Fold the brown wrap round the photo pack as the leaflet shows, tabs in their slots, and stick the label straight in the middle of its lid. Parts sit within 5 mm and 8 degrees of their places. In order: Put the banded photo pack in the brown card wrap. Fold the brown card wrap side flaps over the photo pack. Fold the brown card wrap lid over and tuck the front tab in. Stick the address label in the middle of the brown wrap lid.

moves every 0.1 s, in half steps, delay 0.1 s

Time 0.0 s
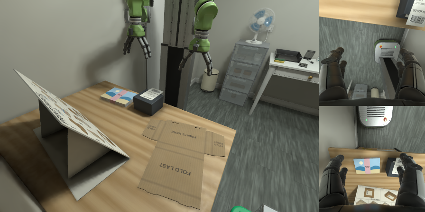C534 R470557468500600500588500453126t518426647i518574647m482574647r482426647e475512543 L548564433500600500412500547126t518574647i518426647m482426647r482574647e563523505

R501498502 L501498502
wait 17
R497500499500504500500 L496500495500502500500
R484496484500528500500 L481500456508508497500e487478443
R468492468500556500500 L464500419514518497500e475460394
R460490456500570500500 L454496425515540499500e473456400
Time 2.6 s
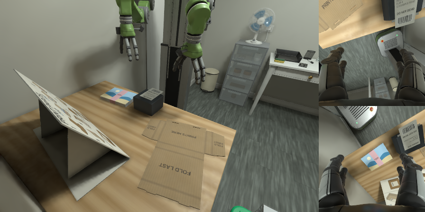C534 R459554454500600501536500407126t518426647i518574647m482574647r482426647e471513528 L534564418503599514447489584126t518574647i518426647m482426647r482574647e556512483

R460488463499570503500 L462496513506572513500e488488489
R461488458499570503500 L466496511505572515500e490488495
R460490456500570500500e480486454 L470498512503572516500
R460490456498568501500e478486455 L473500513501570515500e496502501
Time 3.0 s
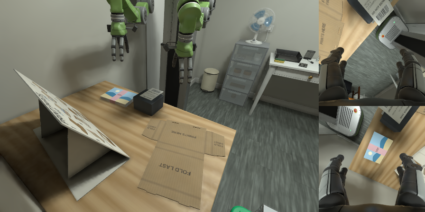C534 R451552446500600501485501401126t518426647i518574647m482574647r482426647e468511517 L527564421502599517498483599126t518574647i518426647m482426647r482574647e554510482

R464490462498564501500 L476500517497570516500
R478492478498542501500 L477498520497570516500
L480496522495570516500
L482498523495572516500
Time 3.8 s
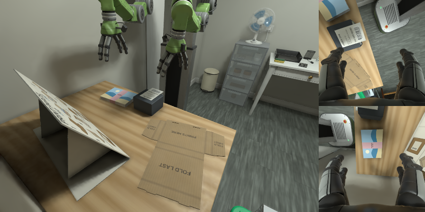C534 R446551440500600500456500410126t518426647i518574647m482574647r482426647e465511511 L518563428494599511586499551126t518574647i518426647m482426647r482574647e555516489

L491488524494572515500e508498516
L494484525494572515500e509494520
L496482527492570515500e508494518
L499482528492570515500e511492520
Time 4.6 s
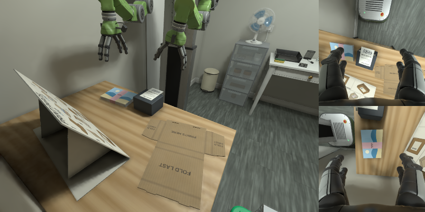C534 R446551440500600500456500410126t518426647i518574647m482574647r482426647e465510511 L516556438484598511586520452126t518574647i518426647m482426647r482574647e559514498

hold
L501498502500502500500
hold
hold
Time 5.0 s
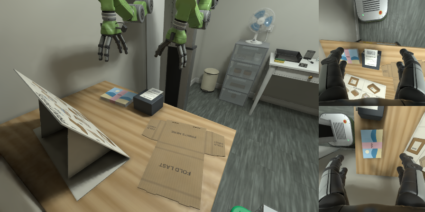C534 R446551440500600500456500410126t518426647i518574647m482574647r482426647e465510511 L516555439483598511582521446126t518574647i518426647m482426647r482574647e560514499

hold
R501498504
L501498504
R499498504
hold
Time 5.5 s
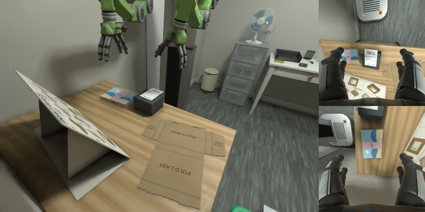C534 R446551440500600500456500410126t518426647i518574647m482574647r482426647e465510512 L516555439483598512582521447126t518574647i518426647m482426647r482574647e560513499

hold
R501498502
R501500502e499506498 L501502504e500502500
R501508502e499514498 L501510504e500510500
R501520502e499524498 L501520502e499522498
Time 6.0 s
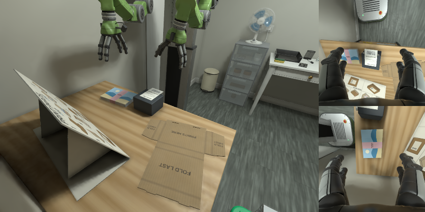C534 R446551440500600500456500410126t518426647i518574647m482574647r482426647e465511512 L516555439483598512582521447126t518574647i518426647m482426647r482574647e560514499

R503530501e499532498 L501530502e499532496
R501540502e500542500 L501542502e499540498
R501550502e500548500 L501550502e500548500
R501552502e500550500 L499552503e499550498
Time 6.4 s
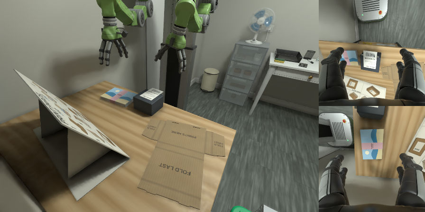C534 R446559440500600500456500410126t518426647i518574647m482574647r482426647e465520512 L516563439483598512582521447126t518574647i518426647m482426647r482574647e560523499

R501550504e500550500 L499550503e499550498
R501548502e500548500 L501548502e499548498
R501546502e500546500 L501544502e499546498
R501542502e499546498 L501544502e499546498
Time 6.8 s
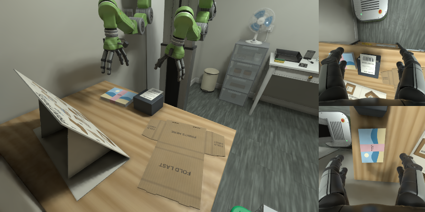C534 R446570440500600500456500410126t518426647i518574647m482574647r482426647e465530512 L516574439483598512582521447126t518574647i518426647m482426647r482574647e560533499

R501542502e499546498 L501544502e499546498
R499544503e500546500 L501544502e499546498
R499544503e500546500 L501542502e499544498
R501542502e500544500 L501542502e499544498
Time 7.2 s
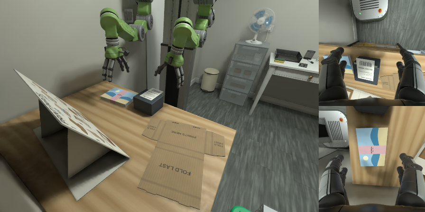C534 R446579440500600500456500410126t518426647i518574647m482574647r482426647e465540512 L516583439483598512582521447126t518574647i518426647m482426647r482574647e560542499

R501542502e500544500 L501542502e499544498
R501542504e500542500 L501542502e499544498
R501542502e500542500 L501542502e500542500
R501538502e499540498 L501538502e499540498
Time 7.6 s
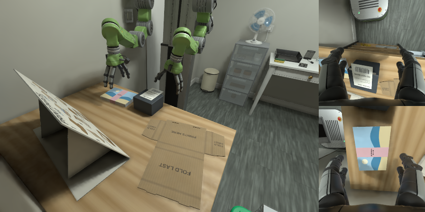C534 R446588440500600500456500410126t518426647i518574647m482574647r482426647e465549512 L516593439483598512582521447126t518574647i518426647m482426647r482574647e560551499

R501538502e499542498 L501538502e499540498
R501540502e500542500 L501540502e499542498
R501540502e499542498 L501540502e499542498
R501532502e499536498 L499532503e499536498
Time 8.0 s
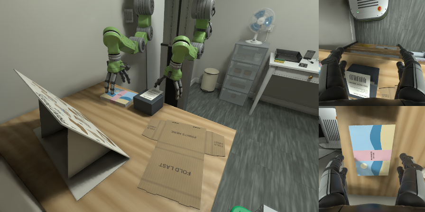C534 R446597440500600500456500410126t518426647i518574647m482574647r482426647e465557512 L516601439483598512582521447126t518574647i518426647m482426647r482574647e560560499

R501520502e499528496 L501520502e497528497
R501510502e499514498 L501510502
hold
hold
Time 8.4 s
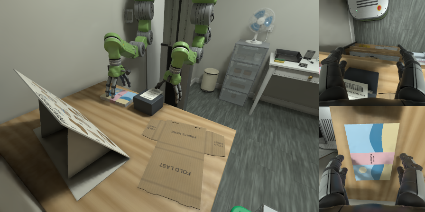C534 R446601440500600500456500410126t518426647i518574647m482574647r482426647e465561512 L516605439483598511582521447126t518574647i518426647m482426647r482574647e560564499

hold
hold
R500520500
R500540500
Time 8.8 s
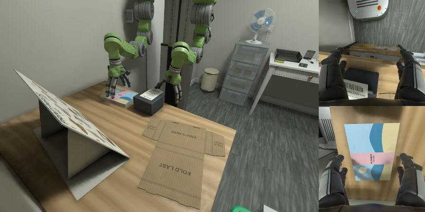C534 R446602440500600500456500410126t518426647i518574647m482574647r482426647e465562511 L516605439483598512582521447126t518574647i518426647m482426647r482574647e560564499

R500542500
R500530500498502501500
R501524502
R501522504
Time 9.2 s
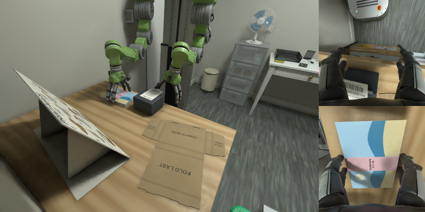C534 R446610440500600500455500411126t518426647i518574647m482574647r482426647e465566512 L516605439483598512582521447126t518574647i518426647m482426647r482574647e560564499

R501514502
hold
hold
R501500502t500503500i500497500m500497500r500503500 L506494504498500501500t500497500i500503500m500503500r500497500
R501498502t500505500i500495500m500495500r500505500 L511488507494500500500t500492500i500509500m500509500r500491500
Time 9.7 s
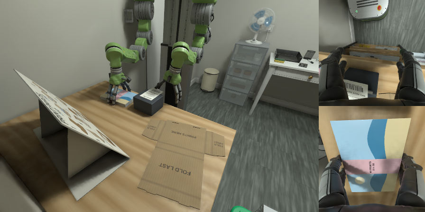C534 R446612440500600500455500411126t518426646i518574647m482574647r482426646e465567512 L516605439483598511582521447126t518574647i518426647m482426647r482574647e560564499

Rt500505500i500495500m500495500r500505500 L511486509492498501500t500488500i500512500m500512500r500488500
Rt500505500i500498500m500499500r500501500 L511486509492498501500t500489500i500511500m500511500r500489500
R499496503t500503502i500493503m500493503r500506503 L513486508494500500500t500492500i500511500m500511500r500489500
R499490503t500508503i500485504m500485504r500514504 L513484508494500500500t500494500i500511500m500511500r500489500
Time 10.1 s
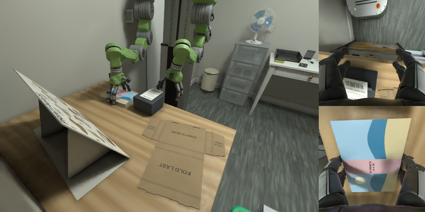C534 R446612440500600500455500411125t518430646i518571646m482572646r482429646e465567512 L518602440482598506582518446106t518561647i518439647m482439647r482561647e562564503

R501470502500496500500t500512504i500478505m500478505r500521505 L511484509494498500500t500495500i500511500m500511500r500489500
R503450503497490499500i500480504m500480504r500520504 L511486509494498502500t500495500i500511500m500511500r500489500
R508444510493470498500t500513503i500482504m500481504 L511486509494500502500t500493500i500511496m500511496r500489496
R513452519491450499500 L512488511494500500500t500492500i500511492m500511492r500489492
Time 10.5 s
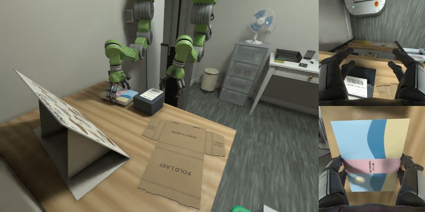C534 R446605440500600499460499408123t518430647i518569647m482569647r482430647e465564513 L521599441481598501583517446086t518554647i518452647m482452647r482548647e564564507

R516464522491440499500i500481504 L509490508494500500500t500491499i500512486m500512486r500488486
R515474520490438501500 L506492504494500500500t500491496i500512487m500512487r500488487
R514480516490438501500 L503494501494500500500t500491493i500511491m500511491r500489491
R515480514492438503500 L500496500495500497500t500491490i500504496m500504496r500496496
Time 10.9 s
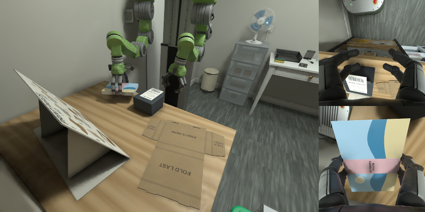C534 R449599444502600492503492400123t518430647i518569647m482569647r482431647e467563520 L522597442481598497583514446058t518543645i518468633m482468633r482532633e565565509

R518478511495438504500 L500498500495500497500t500488487i500503499m500503499r500497499
R520480508495438504500 L502498499496502499500t500489490
R519480506495438504500 L503498501494502500500t500494498i500502500m500502500r500498500
R518478504497438505500 L501498502t500503505i500506498m500506498r500494498
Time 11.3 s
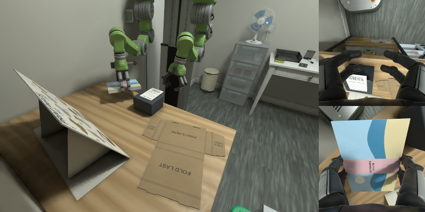C534 R453595446504599489547488413123t518430647i518569647m482569647r482430647e468560523 L522597442482598494582511444041t518529631i518472630m482472630r482528630e565566510

R520478504498438507500 L498498501496500499500t500505502i500501500m500501500r500499500
R522480503498438507500 L500498500495500497500t500499496
R522480503498438507500 L500498500493502498500t500496495
R520480504496438508500 L501502497i500498501m500498501
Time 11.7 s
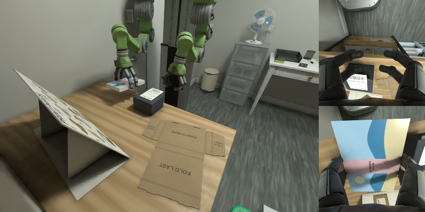C534 R457592446505599489581490443123t518430647i518569647m482569647r482431647e469556524 L522597441483598490582508444040t518531632i518474630m482474630r482526630e565567510

R520482504496438508500 L501508496497500497500t500497499r500501500
R521484506497440509500e508494504 L502512493497498497500i500499500m500499500
R523484505498440511500e506500500 L502514493497498497500t500499500
R523484505498438511500e508504499 L502514493497498497500e499508496
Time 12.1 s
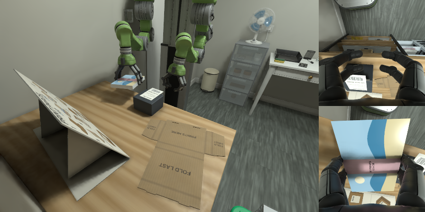C534 R461589447503599489599495484123t518430647i518569647m482569647r482431647e471555525 L522599440485598487582505444038t518527630i518473631m482473631r482527630e565569509

R523484505499438511500e507496502 L502514493496498495500
R523486507500438513500e509498503 L500516494496498495500e500502500
R522486508500438513500 L500514494495498497500
R522486508500438513500 L502514493495498497500
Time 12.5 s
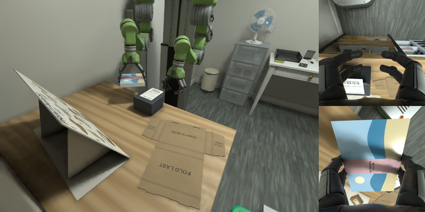C534 R466586448500599488595504530123t518430647i518569647m482569647r482431647e473554526 L522602438488598485583501445038t518527630i518473631m482473631r482527630e565570509

R522486508500438513500 L501514491
R523486507500438513500 L500514494497500497500e496516493
R523488507503440514500 L501508496
R521488506503444514500
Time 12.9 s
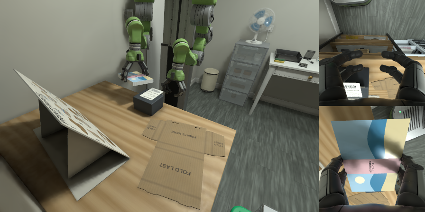C534 R470584449496599488572511569123t518430647i518569647m482569647r482431647e475552528 L523605436491598483584498445038t518527630i518473631m482473631r482527630e565573508

R514490504503464508500 L501498502
R506494504
hold
hold
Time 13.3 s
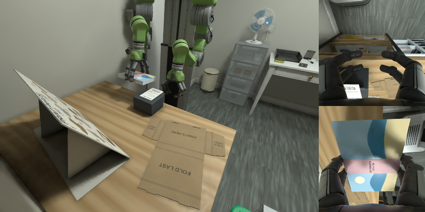C534 R472583449493599488555513583123t518430647i518569647m482569647r482431647e476552527 L523605436491598483584498445038t518527630i518473631m482473631r482527630e565573508

hold
B504503502
R501496502498498501500 B512509507
B521517512
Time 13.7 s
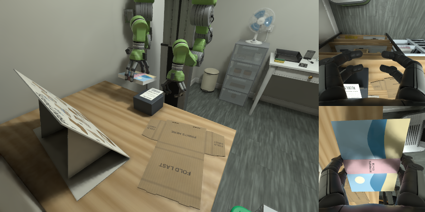C534 R473583448494599487554514583123t518430647i518569647m482569647r482431647e476552525 L524605434491598482584498446038t518527630i518473631m482473631r482527630e565573506

B529524516
B536530520
B542535524
B547539527
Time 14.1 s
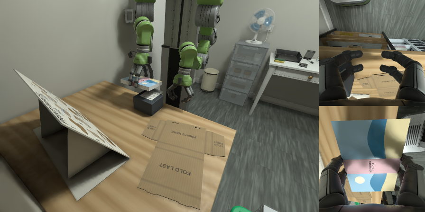C534 R483583426494599487549514586123t518430647i518569647m482569647r482431647e481552504 L534605415492598482587498451038t518527630i518473631m482473631r482527630e572573490

B551542529
B553544530
B553544530
B553544530
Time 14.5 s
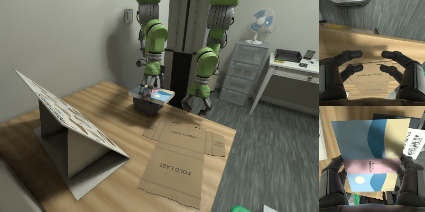C534 R500583394495599487541514590123t518430647i518569647m482569647r482431647e491552472 L551605388493598481591498458038t518527630i518473631m482473631r482527630e582573467

R503494504500500500500 B551543529
B548540527
B543535525
R499496506 B537530521
